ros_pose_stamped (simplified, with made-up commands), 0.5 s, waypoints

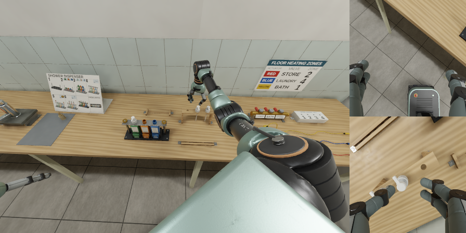R 570 -537 1034, 0 0 -100, 93 36 0, 42, tips 0 -30 145, 12 29 147, -12 29 147. L 501 301 1124, 42 -6 -91, -2 -100 5, 126, tips 0 75 145, 12 -74 147, -12 -74 147. Base. Head -35 47. Camera 119 -47 1595, 55 -39 -73, -58 -82 0
right_pose: {position: {x: 0.5698, y: -0.5367, z: 1.0339}, orientation: {x: 0.564, y: 0.826, z: 0.001, w: 0.001}}
right_gripper: {position: 0.0422}
right_thumb: {thumb_x: 0.0000, thumb_y: -0.0301, thumb_z: 0.1454}
right_index: {index_x: 0.0115, index_y: 0.0292, index_z: 0.1468}
right_middle: {middle_x: -0.0115, middle_y: 0.0292, middle_z: 0.1469}
left_pose: {position: {x: 0.5009, y: 0.3012, z: 1.1239}, orientation: {x: 0.976, y: -0.002, z: 0.214, w: 0.028}}
left_gripper: {position: 0.1261}
left_thumb: {thumb_x: 0.0000, thumb_y: 0.0751, thumb_z: 0.1454}
left_index: {index_x: 0.0115, index_y: -0.0741, index_z: 0.1465}
left_middle: {middle_x: -0.0115, middle_y: -0.0741, middle_z: 0.1465}
base: {forward: 0.0000, left: 0.0000, turn_left: 0.000}
head: {pan: -0.616, tilt: 0.822}

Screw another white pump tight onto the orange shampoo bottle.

right_pose: {position: {x: 0.5580, y: -0.5607, z: 1.0191}, orientation: {x: 0.269, y: 0.963, z: -0.002, w: -0.002}}
right_thumb: {thumb_x: 0.0000, thumb_y: -0.0302, thumb_z: 0.1454}
right_index: {index_x: 0.0115, index_y: 0.0300, index_z: 0.1468}
right_middle: {middle_x: -0.0115, middle_y: 0.0298, middle_z: 0.1468}
left_pose: {position: {x: 0.5010, y: 0.3010, z: 1.1239}, orientation: {x: 0.976, y: -0.002, z: 0.214, w: 0.027}}
base: {forward: -0.0002, left: 0.0002, turn_left: 0.000}
